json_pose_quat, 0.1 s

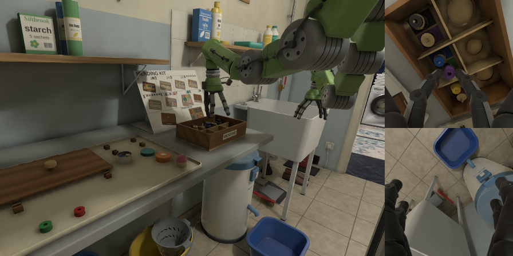R 292 -584 61, 0 0 -100, 68 73 0, 126, tips 18 -74 147, 18 74 147, -18 74 147, -18 -74 147. L 559 -60 111, -6 -6 -100, -88 47 2, 126, tips 18 103 129, 18 -103 128, -18 -16 154, -18 18 155. Base. Camera 7 698 331, 63 -71 -31, -74 -67 5
{"right": {"position": [0.292, -0.584, 0.061], "rotation": [0.001, -0.368, -0.930, -0.001], "gripper": 0.126, "thumb": [0.018, -0.074, 0.147], "index": [0.018, 0.074, 0.147], "middle": [-0.018, 0.074, 0.147], "ring": [-0.018, -0.074, 0.147]}, "left": {"position": [0.559, -0.060, 0.111], "rotation": [0.041, 0.513, -0.857, 0.013], "gripper": 0.126, "thumb": [0.018, 0.103, 0.129], "index": [0.018, -0.103, 0.128], "middle": [-0.018, -0.016, 0.154], "ring": [-0.018, 0.018, 0.155]}, "base": [0.000, 0.000, 0.000]}

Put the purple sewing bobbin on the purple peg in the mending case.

{"right": {"rotation": [0.000, -0.368, -0.930, -0.002]}, "left": {"position": [0.572, -0.111, 0.109], "rotation": [0.037, 0.531, -0.846, 0.022], "middle": [-0.018, -0.015, 0.154], "ring": [-0.018, 0.017, 0.155]}}
